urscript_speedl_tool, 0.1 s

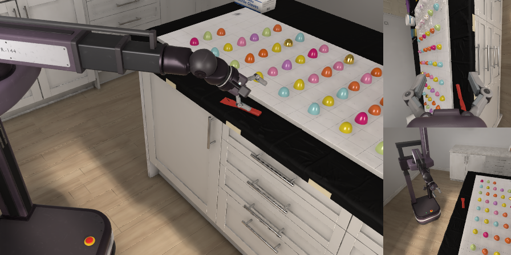R 187 619 913, 80 59 10, -51 76 -40, 70. Camera 1785, 0 62 78, 100 0 0

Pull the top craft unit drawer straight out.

speedl(in_tool([-0.028, 0.081, 0.060, 0.00, 0.00, 0.00]), a=5)
rq_move(1)
